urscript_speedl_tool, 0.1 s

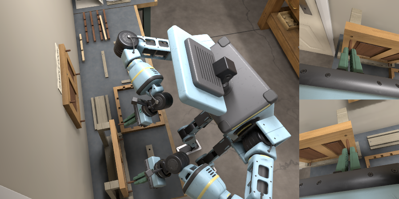R -100 1113 499, -73 66 -17, -21 1 98, 7. L -48 1114 245, -72 67 -16, -21 1 98, 7. Base. Camera 1374, 0 87 48, 100 0 0

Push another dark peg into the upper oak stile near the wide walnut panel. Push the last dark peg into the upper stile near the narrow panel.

speedl(in_tool([0.009, 0.006, 0.006, 0.00, 0.00, 0.00]), a=5) # right
rq_move(255) # right
speedl(in_tool([0.000, 0.000, 0.000, 0.00, 0.00, 0.00]), a=5) # left
rq_move(255) # left
set_base([0.000, 0.000, 0.00])
